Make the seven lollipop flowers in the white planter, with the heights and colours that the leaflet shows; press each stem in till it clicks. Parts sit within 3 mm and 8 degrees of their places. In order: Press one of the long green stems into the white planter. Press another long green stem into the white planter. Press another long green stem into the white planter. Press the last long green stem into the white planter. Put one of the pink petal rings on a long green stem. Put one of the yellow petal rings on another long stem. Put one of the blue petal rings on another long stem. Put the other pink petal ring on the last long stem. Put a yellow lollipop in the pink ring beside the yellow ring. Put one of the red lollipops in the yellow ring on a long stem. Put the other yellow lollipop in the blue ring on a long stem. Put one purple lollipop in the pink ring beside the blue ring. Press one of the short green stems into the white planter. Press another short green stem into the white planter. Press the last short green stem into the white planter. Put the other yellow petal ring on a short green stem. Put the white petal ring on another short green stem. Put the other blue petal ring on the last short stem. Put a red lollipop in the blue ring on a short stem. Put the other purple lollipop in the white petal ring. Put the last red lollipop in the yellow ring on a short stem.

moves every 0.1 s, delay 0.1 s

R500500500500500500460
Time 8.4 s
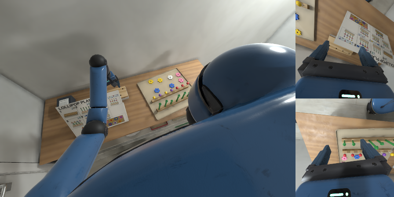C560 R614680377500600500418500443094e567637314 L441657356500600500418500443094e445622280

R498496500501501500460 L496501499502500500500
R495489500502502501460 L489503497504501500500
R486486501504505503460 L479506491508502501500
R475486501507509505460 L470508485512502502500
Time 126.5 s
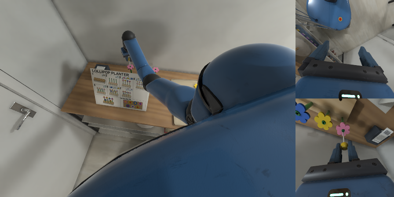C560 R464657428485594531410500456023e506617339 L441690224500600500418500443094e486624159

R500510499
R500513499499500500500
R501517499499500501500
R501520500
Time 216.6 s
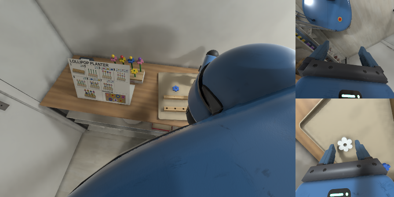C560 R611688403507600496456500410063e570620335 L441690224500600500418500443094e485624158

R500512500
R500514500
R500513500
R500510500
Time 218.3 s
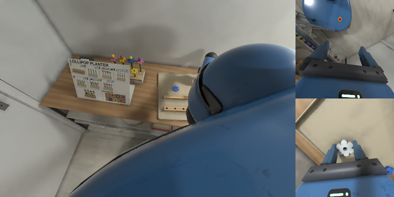C560 R610690404507600496455500411050e569620335 L441690224500600500418500443094e485624158

R472458511503509506500
R460457516504512508500
R450457519505515508500
R445460520506517508500
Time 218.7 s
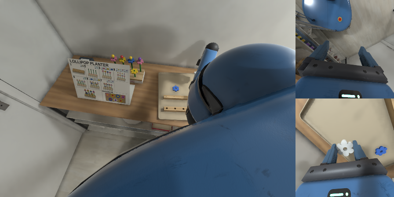C560 R597672409499600501442500419050e564622336 L441690224500600500418500443094e485624158

R442463520506518508500
R441467519506518507500
R439469518506519506500
R438471516505520505500
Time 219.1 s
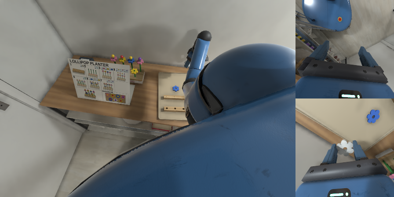C560 R572657418491599513422501437050e554624337 L441690224500600500418500443094e485624158

R437474514504520503500
R437477513503520502500
R436480511502520501500
R435483509500521501500
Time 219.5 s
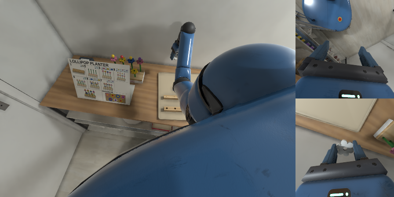C560 R544646424492597521407500464050e541623340 L441690224500600500418500443094e485624158

R434486507499521501500
R434489505499521500500
R434491503498521500500
R433493500497522500500
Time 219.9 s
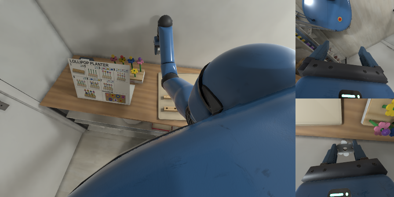C560 R515640427499598521400500496050e524617344 L441690224500600500418500443094e485624158

R433495497496522501500
R433496492494522502500
R433497487492523503500
R436498480491523504500
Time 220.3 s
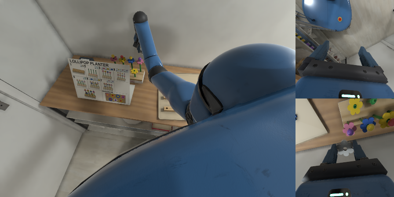C560 R485638424504599512404500529050e507606347 L441690224500600500418500443094e486624158

R442500475490522505500
R452505474490519506500
R462510476492515506500
R476515483494510505500
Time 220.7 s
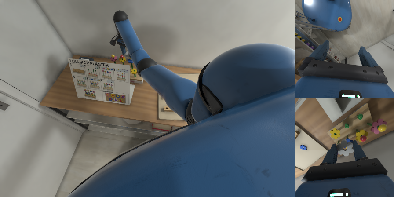C560 R462639414499600497418501557050e498599347 L441690224500600500418500443094e486624158

R488518490497506503500
R496515496
R499510499
R500507500
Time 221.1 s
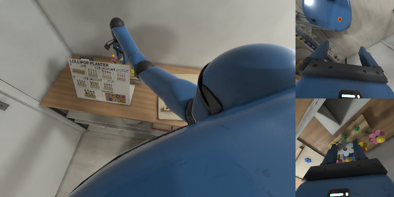C560 R456646410495600494422500563050e497602345 L441690224500600500418500443094e485624158

R501505500
R501503500
hold
R500500500499500500500
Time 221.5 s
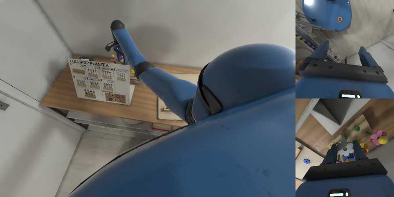C560 R456648410495600494422500563050e498602345 L441690224500600500418500443094e486624158

hold
hold
hold
R500507499
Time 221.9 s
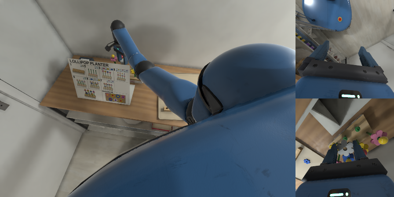C560 R456648410495600493422500563050e498602345 L441690224500600500418500443094e485624158

R500515498
R500521498
R500523500
R500524500
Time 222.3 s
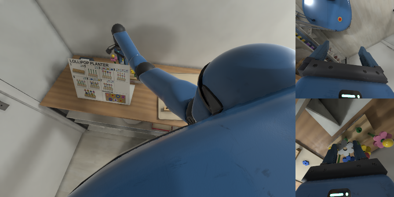C560 R456655410495600493422501563050e498603344 L441690224500600500418500443094e485624158

R500521500
R500516500
R500512500
R500509500
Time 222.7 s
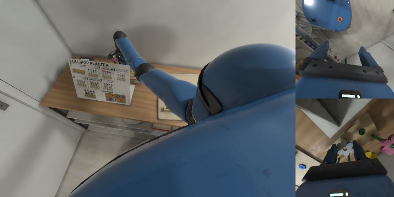C560 R456664410495600493422501563050e498604344 L441690224500600500418500443094e486624158

R500507500
R500506500
R500506500
R500507499
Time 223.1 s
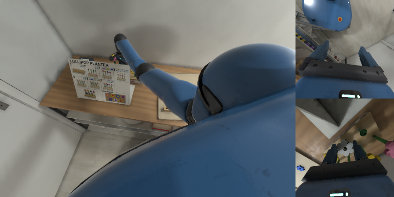C560 R456667410495600493422500563050e498604344 L441690224500600500418500443094e486624158

R500508499
R500506500
R500502500
R500502499500500500500 L500500500
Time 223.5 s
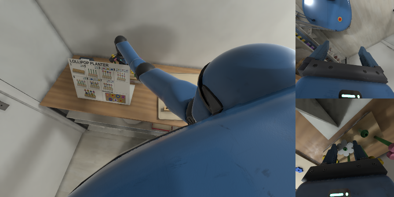C560 R456669410495600493422500563050e498603345 L441690224500600500418500443094e485624159

hold
hold
R501502499500500500510
R501502499500500500507
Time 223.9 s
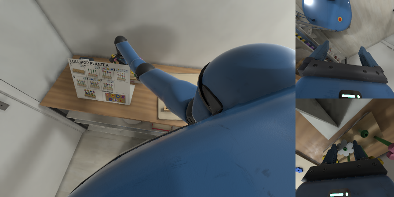C560 R456669410494600493422500563050e498604344 L441690224500600500418500443094e486624159

hold
R500502500
hold
hold
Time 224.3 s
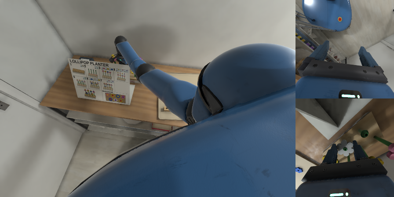C560 R456669410494600494422500563050e498604344 L441690224500600500418500443094e486624159

hold
hold
R500499500
R501493499
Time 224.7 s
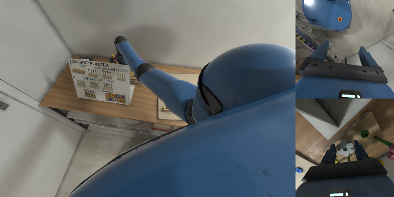C560 R456670410494600493422500563057e498604344 L441690224500600500418500443094e486624158

R501487499
R500479500
R499471501
R500464500
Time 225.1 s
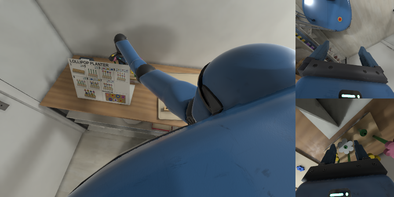C560 R456663410494600494422500563057e498605344 L441690224500600500418500443094e486624159

R501462501
R509466504501502499500
R519472509502505497500
R536481516505508495500
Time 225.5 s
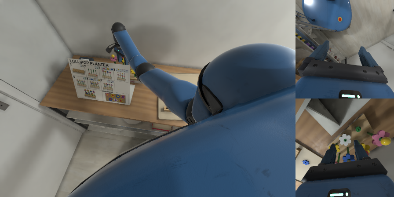C560 R459648411495600495424500565057e499604345 L441690224500600500418500443094e486624159

R552487523507511493500
R562494526508515491500
R563498524509517489500
R554505515507517490500
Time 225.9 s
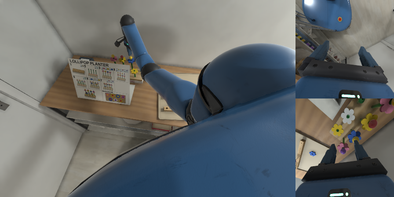C560 R482643421507600506437500578057e508608347 L441690224500600500418500443094e486624158

R544513505504517493500
R536527498501517499500
R533540492498516504500
R535546482497515508500
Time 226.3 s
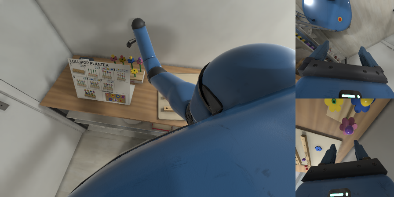C560 R501651422514599507459500591057e517615344 L441690224500600500418500443094e486624159

R538545472497514510500
R539540462497513510500
R538532458497512510500
R533525460498510508500
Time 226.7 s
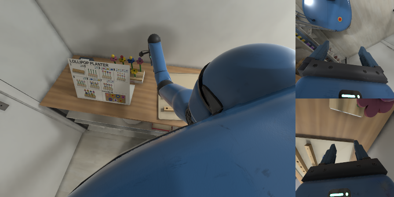C560 R517670409501600500480500598057e530632329 L441690224500600500418500443094e485624158

R527520466499508506500
R519517475499506504500
R512514484499503503500
R506508493
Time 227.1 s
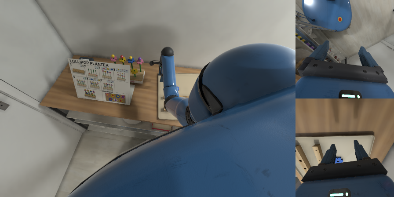C560 R528679396492600500491500600057e536641318 L441690224500600500418500443094e486624159

R501503498
hold
hold
hold
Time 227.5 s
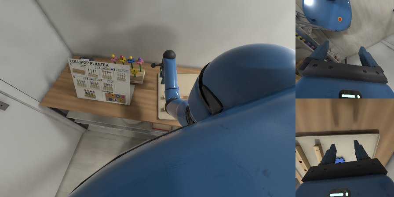C560 R528680395491600499491500600057e536641317 L441690224500600500418500443094e486624158

B506506495
B515515487
B525524480
B530529477
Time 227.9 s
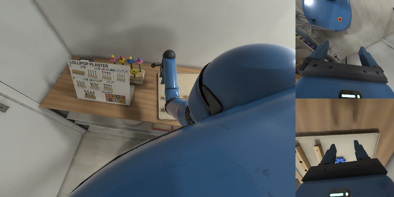C560 R527680395490600499491500600057e532641318 L439689224499600500418500443094e480624159

B531530476
B527527479
B519519484
B508508492
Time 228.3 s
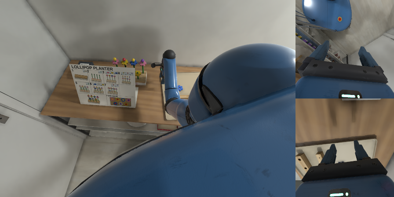C560 R529680394492600499491500600057e537641317 L442690224501600500418501443094e487624158

hold
hold
hold
hold
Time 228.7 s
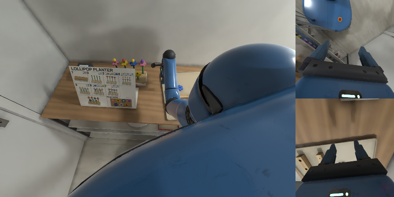C560 R528680395491600499491500600057e535641318 L440690224500600500418500443094e485624159

hold
R499500500
hold
hold
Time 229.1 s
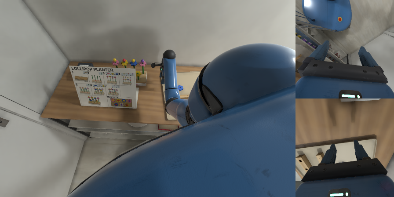C560 R529680395491600499491500600057e537641317 L441690224500600500418500443094e486624158

hold
R503496502500502500500
R507492505500505500500
R515493509500509500500
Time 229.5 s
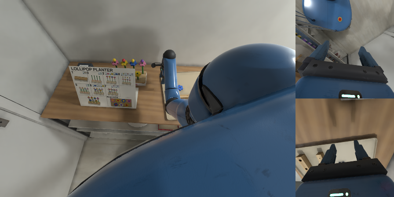C560 R529679395491600499493500600057e536640319 L441690224500600500418500443094e486624158

R524498511500512500500
R534500506500516501500
R542501497500518500500
R547503486500518500500
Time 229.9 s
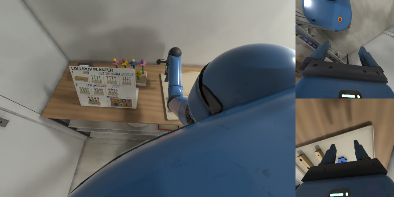C560 R542678398490600501514500599057e542639319 L441690224500600500418500443094e486624158

R548505479500517499500
R542510479500515499500
R532514484500512499500
R520517490500508500500
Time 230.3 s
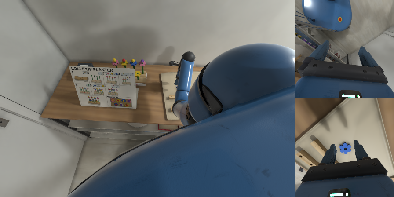C560 R559680391491600503535500594057e546642314 L441690224500600500418500443094e486624159

R511517495500504500500
R504512498
R501507499
R500503500
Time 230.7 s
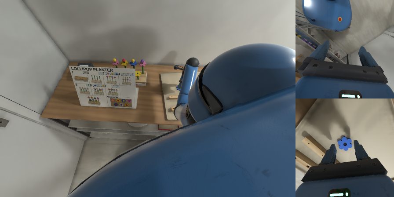C560 R565688388492600504542500591057e548644310 L441690224500600500418500443094e486624158

R500501500
hold
hold
hold
R499507501500501500506
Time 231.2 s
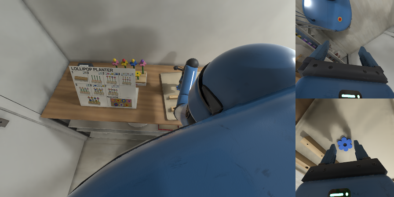C560 R565688388492600504542500591057e548644310 L441690224500600500418500443094e486624158

R499514501
R500516501
R500513500
R500509500
